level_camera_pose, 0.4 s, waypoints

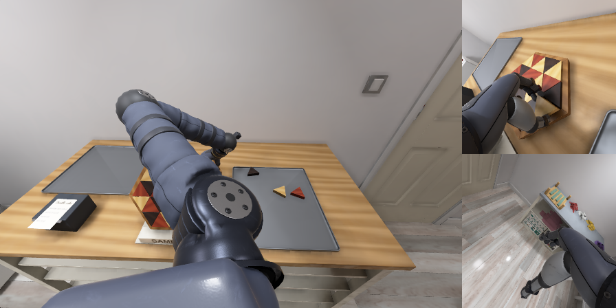R 577 183 -202, 0 100 0, 98 0 18, 96, tips 15 -12 123, 21 106 124, 4 106 125, -13 107 122, -28 104 102. L -92 548 606, 0 100 0, 83 0 -56, 36, tips 15 -21 124, 24 -73 125, 6 -72 125, -10 -42 59, -21 -41 54. Base. Head 80 37. Camera 596, 0 61 80, 100 0 0
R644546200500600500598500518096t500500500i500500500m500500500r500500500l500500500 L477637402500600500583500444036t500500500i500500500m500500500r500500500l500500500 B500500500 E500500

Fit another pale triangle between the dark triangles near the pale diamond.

L476638402500600500583500444021t500496499i499503499m500503499l500500499
